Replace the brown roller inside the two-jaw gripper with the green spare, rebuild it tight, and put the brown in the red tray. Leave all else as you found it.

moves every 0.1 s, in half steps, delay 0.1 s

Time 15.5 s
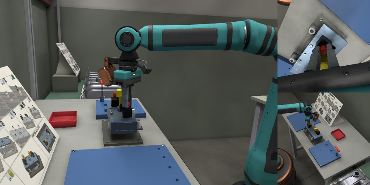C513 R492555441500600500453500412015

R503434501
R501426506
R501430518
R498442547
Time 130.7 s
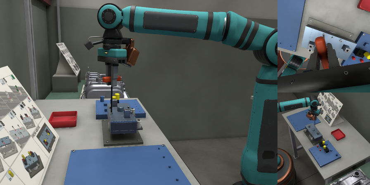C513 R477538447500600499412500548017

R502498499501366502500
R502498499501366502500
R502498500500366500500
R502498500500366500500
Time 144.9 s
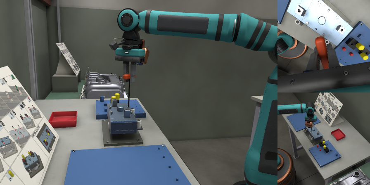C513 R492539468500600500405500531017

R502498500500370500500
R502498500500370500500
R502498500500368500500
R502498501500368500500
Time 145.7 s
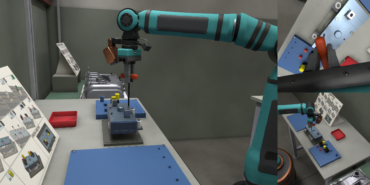C513 R492539468500600500483500401017

R502498500500368500500
R502498500500368500500
R502498499500368500500
R503498499500368500500
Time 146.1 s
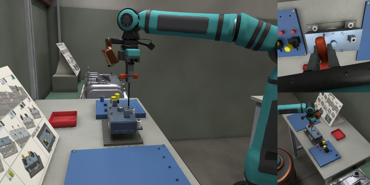C513 R492539468500600500551500414017

R501498498500368500500
R501498499500370500500
R502498499500370500500
R502498499500370500500
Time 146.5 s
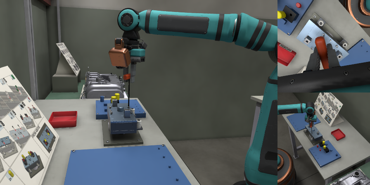C513 R492539468500600500597500478017

R502498500500368500500
R502498500500368500500
R502498499500368500500
R503498499502372501500
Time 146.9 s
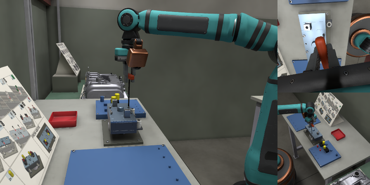C513 R492539468500600499583500555017

R503494500502406501500
R502488499
R502486499500522500500
R502488499502580499500
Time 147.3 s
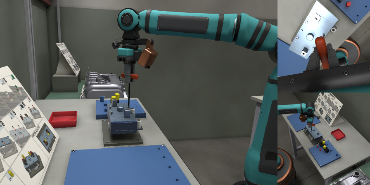C513 R492537468500600500549500587017

R502494499500618500500
R502498499500630500500
R501498498499632502500
R502498501499634502500
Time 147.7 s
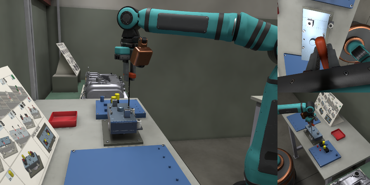C513 R492537468500600500592500540017

R502498501499634502500
R502498500500634500500
R502496500500634500500
R502496499500634500500
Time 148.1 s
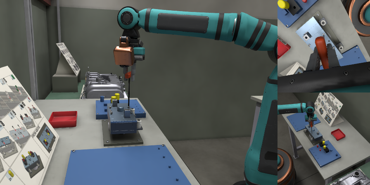C513 R492537468500600500591500460017

R502496499500634500500
R501498499500634500500
R503498500502634501500
R502498501502634501500
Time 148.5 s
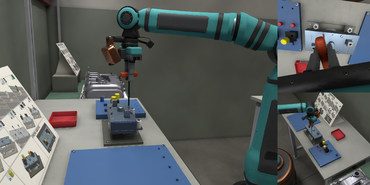C513 R492537468500600500532499405017

R502498500502634500500
R502498500500634500500
R502498500500634500500
R504498498501634502500
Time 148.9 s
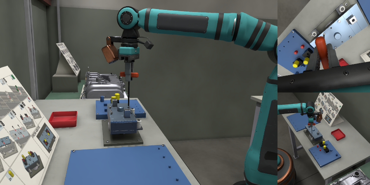C513 R492537468500600500452500412017

R503498498501634502500
R504498498500634500500
R503496499500636500500
R503496499500636500500
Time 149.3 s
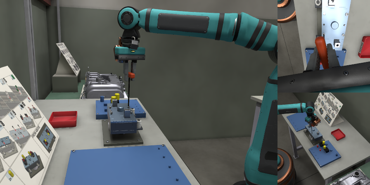C513 R492537468500600500403500475017

R502496498500634500500
R502498498500634500500
R502498499500634500500
R502498499500632500500
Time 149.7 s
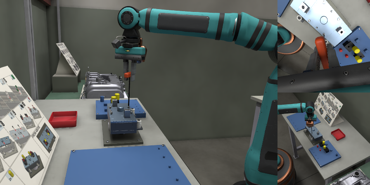C513 R492537468500600500416500555017

R502500499500598500500
R503502500
R503506499498516499500
R503506499
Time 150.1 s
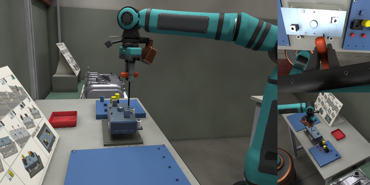C513 R492538468500600501456500590017

R503504499
hold
hold
R503498499502454501500
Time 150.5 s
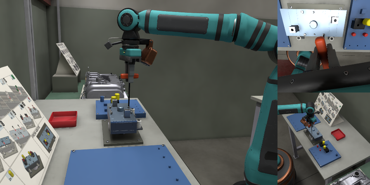C513 R492539468500600500457500590017

R503498499500410500500
R502498501500374500500
R502498501500368500500
R503498500500366500500
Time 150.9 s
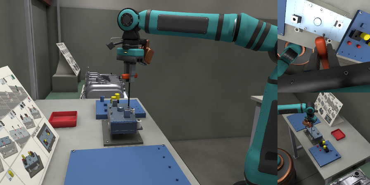C513 R492539468500600500417500556017

R502498499501366502500
R502498499501366502500
R502498500500366500500
R502498500500366500500
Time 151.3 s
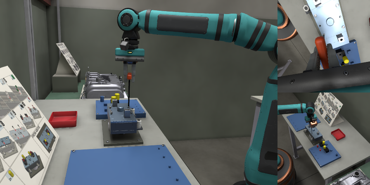C513 R492538468500600500403500477017

R503498499500364500500
R501498498500364500500
R501498499500366500500
R502498499500366500500
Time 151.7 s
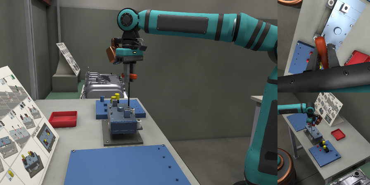C513 R492538468500600500452500412017

R502498499500366500500
R502498500500366500500
R502498500500366500500
R502498500500366500500
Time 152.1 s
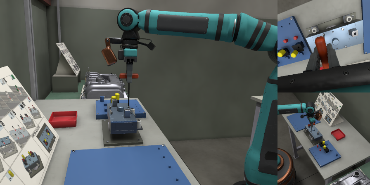C513 R492538468500600500532500405017

R503498499500366500500
R503498500500366500500
R501498499500366500500
R502498499500364500500
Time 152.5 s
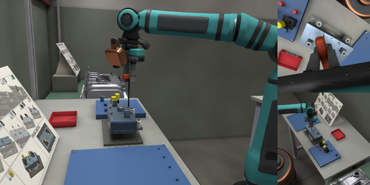C513 R492538468500600500591500459017

R502498499502364499500
R502498500500366500500
R502498500500366500500
R503498499500366500500
